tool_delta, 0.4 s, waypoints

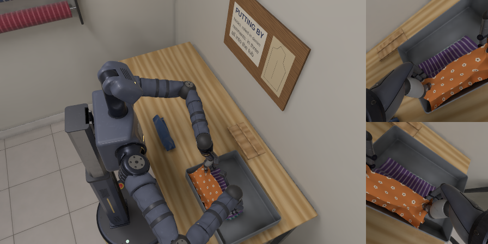R 204 1296 514, -45 89 -6, 83 44 36, 0, tips 18 48 121, 23 59 127, 4 49 123, -13 48 122, -27 51 109. L 130 1295 690, -35 89 -28, -83 -44 -35, 0, tips 16 -45 121, 19 -59 125, 4 -53 123, -13 -52 122, -27 -54 110. Base. Camera 1414, 1 79 61, 100 -1 0

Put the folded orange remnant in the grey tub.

R496573492515502505500t501524486i496477490m501496498r500500500l500500500 L506421491485498502500t503476486i501520492m501505498r500500500l500500500 B500500500
